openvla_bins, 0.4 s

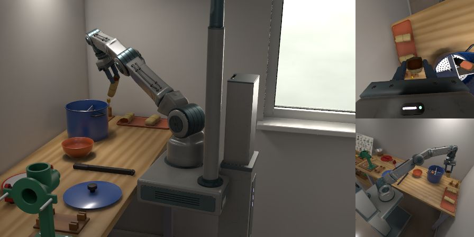R -312 -197 2128, 37 84 41, -33 53 -78, 44. Base. Camera 1590, 1 -95 -31

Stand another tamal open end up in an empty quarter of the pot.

96 122 95 110 53 59 80 128 128 128
